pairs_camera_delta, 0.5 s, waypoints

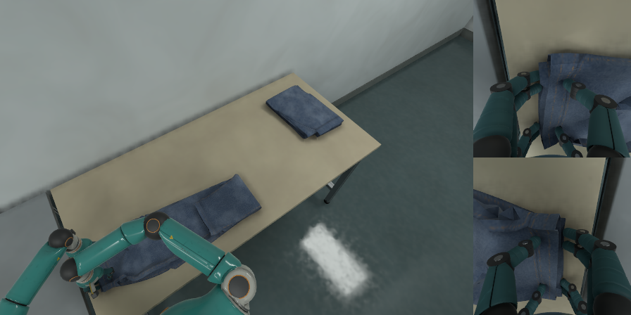R -531 490 1069, -1 54 84, -82 48 -32, 34, tips 0 -27 145, 12 25 146, -12 24 147. L -600 403 1126, 1 53 85, 81 -50 30, 32, tips 0 26 145, 12 -22 147, -12 -24 147. Base. Camera 1195, 3 -56 -83

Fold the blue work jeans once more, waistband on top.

R: position x=+5 y=-2 z=+5 rotation rx=-0.4 ry=-0.1 rz=+0.1 grip=-23 thumb thumb_x=+0 thumb_y=+7 thumb_z=+1 index index_x=+0 index_y=-7 index_z=+0 middle middle_x=+0 middle_y=-8 middle_z=+0 | L: position x=+4 y=-2 z=+4 rotation rx=-0.2 ry=-0.2 rz=+0.0 grip=-15 thumb thumb_x=+0 thumb_y=-8 thumb_z=+1 index index_x=+0 index_y=+9 index_z=+0 middle middle_x=+0 middle_y=+8 middle_z=+0 | base forward=+0 left=+0 turn_left=+0.0
